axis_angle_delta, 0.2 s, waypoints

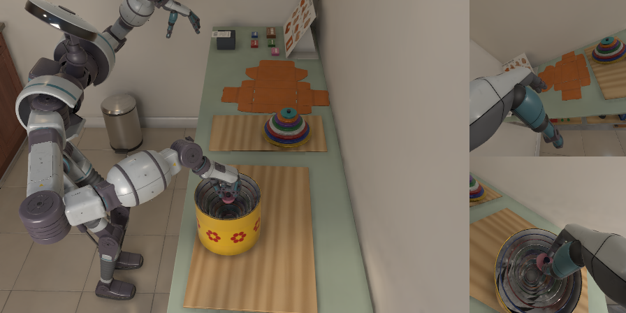R 670 -354 214, -1 7 -100, 100 7 0, 7, tips 21 46 154, 22 92 155, 9 56 78. L 403 555 370, 0 0 -100, -92 -38 0, 119, tips 21 14 152, 30 -130 154, 6 -130 154. Base. Camera 796 -1473 1373, -6 75 -66, 100 6 -2

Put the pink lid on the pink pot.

right position: 0.0 0.0 -5.1; rotation: -0.01 -1.00 -0.01 0.1; gripper: 0.0; thumb: 0.1 0.8 -0.2; index: 0.1 -0.8 -0.1; middle: 0.0 0.0 0.0
left position: 0.0 0.0 0.0
base: 0.0 0.0 0.0
